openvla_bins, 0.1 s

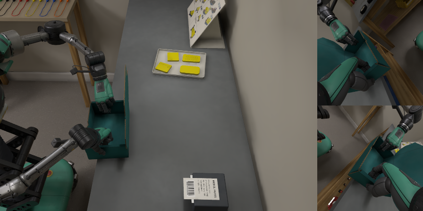R -209 170 1098, 22 73 65, -2 -66 75, 4, tips 14 39 123, 22 58 123, 6 58 122, -10 43 56, -22 42 51. L -222 10 1264, 22 59 78, -6 -79 62, 6, tips 14 -38 124, 23 -59 124, 6 -58 123, -10 -44 54, -22 -42 50. Base. Camera 973, -1 -68 -73

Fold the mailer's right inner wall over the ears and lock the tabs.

128 129 129 128 128 128 0 128 125 130 128 130 129 128 130 129 128 128 128 128 128 128 128 128 128 128 128 128 1 128 128 128 128 128 128 128 128 128 128 128 128 128 128 128 128 128 128
